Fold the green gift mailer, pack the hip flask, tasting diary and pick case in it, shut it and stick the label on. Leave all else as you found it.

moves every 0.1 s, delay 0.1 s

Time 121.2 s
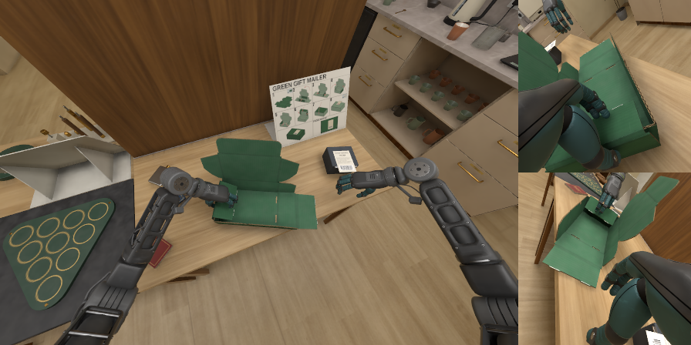C559 R588653320492600502403491521060t515509624i521584625m504585625r488585621e629610229 L464662309494600499400494493051t516481624i524421625m506410625r490459565e406636233 E500560

L504501504500509508500r500500497
L504504502500504509500t502476492i499522495m500512498r500500497
L503506501500502509500t501477492i499524494m500511498
L502507499500501510500t501474491r500500497
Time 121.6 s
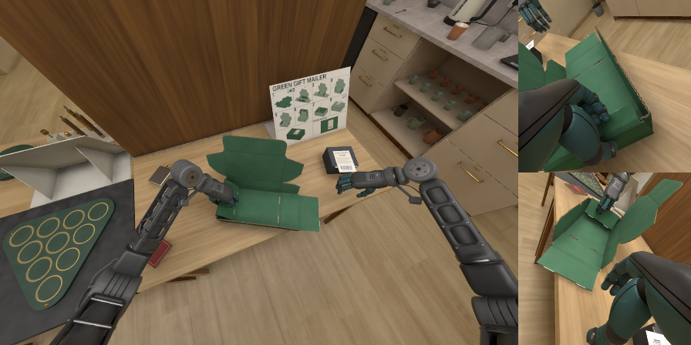C559 R588653320492600502403491521060t515509624i521584625m504585625r488585621e629610229 L465663311481598501402481504031t517472623i523428625m507425623r490459561e408633241 E500560

L501510499500500510500t500474491i499519496m499507499
L499513499501500509500t500477493i499516497m499504500r500499497
L498517499501500510500t500481494i499512498m499501500
L497520498500500510500t499486496i499508499m500497501r500499498
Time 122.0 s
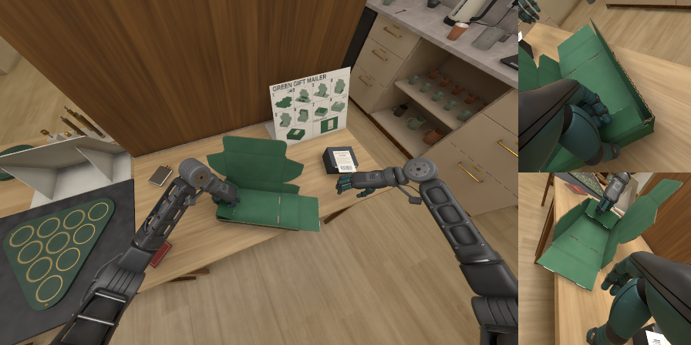C559 R588653320492600502403491521060t515509624i521584625m504585625r488585621e629610229 L467663311472596502404472504032t518477625i524432624m506428623r490458557e409632244 E500560

L495520498500500508500t498491498i499504501m500493502r500499499
Lt498491499i499502502m500493502r500499500
Lt498489498r500500502
Lm500498500r500501503
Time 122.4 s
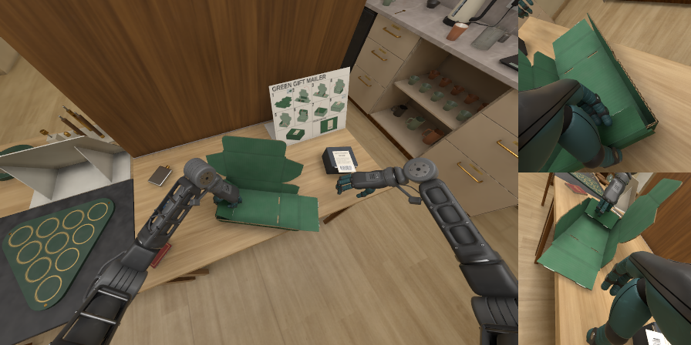C559 R588653320492600502403491521060t515509624i521584625m504585625r488585621e628610229 L467663311469595502405469504039t518483625i524435623m506422625r490458557e410632245 E500560

R495499498500501500500t500507500i500494500m500494500r500494500 Lr500501504
R478497492500508500500t500513500i500488500m500488500r500488500
R459494485500514500500t500512500i500488500m500488500r500488500 Lr500501502
R450493481500517500500t500510500i500488500m500488500r500488500
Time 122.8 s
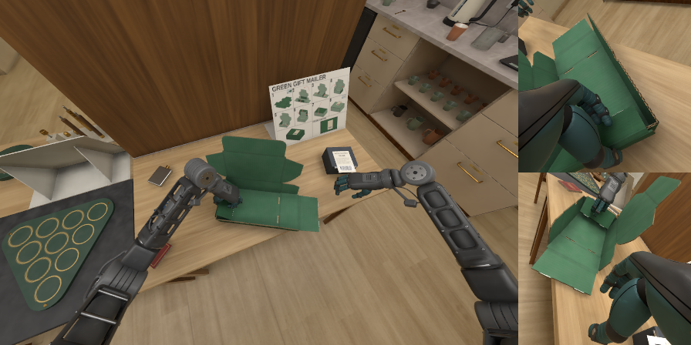C559 R580651317492600503406492532040t515520624i521574625m504574625r488574621e630610225 L468663311469595502405469504040t518483625i524436623m506420625r490459561e410632245 E500560

R449492482500518500500t500508500i500495500m500496500r500496500 Lr500500501
R448492482500517501500t500502500i500495500m500496500r500496500
R448492482500517501500t500503500i500497500m500497500r500497500
R449493481500517501500m500499500
